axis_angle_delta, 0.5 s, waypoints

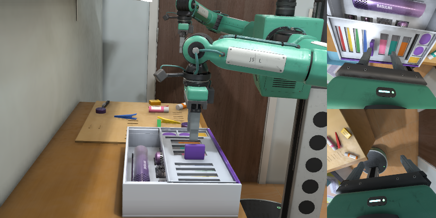R 458 -251 242, 1 0 -100, 0 -100 0, 110. L 360 629 141, 0 0 -100, 14 -99 0, 58. Base. Camera 338 1509 448, 11 -95 -28, -99 -12 5

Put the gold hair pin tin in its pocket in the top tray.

right position: 0.1 -0.1 0.0; rotation: 0.93 0.36 -0.04 0.1
left position: 5.6 -19.9 -0.9; rotation: 0.00 0.00 -1.00 20.6
base: 0.0 0.0 0.0
